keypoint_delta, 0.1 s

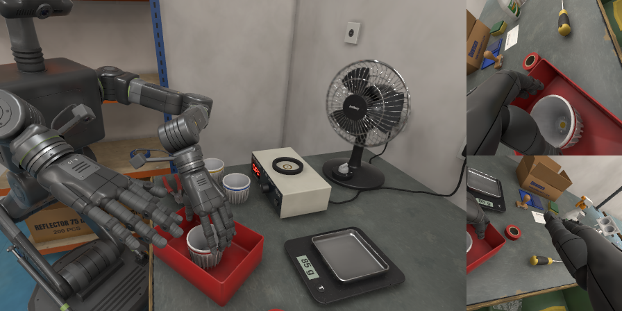R -165 297 304, 20 98 -6, 93 -20 -31, 28, tips 55 104 74, 26 141 100, 4 153 102, -17 142 101, -40 122 85. L -66 425 433, 0 100 0, -59 1 81, 96, tips 15 13 123, 21 -106 124, 4 -106 125, -13 -107 122, -28 -104 103. Camera 512, 0 47 88, 100 -1 0

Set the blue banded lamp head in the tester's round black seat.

R500500500504499499496501502t500500500i501503496m500500501r500503496l500500500 L506457520501500502500501501t500499500i500500500m500500500r500500500l500500500
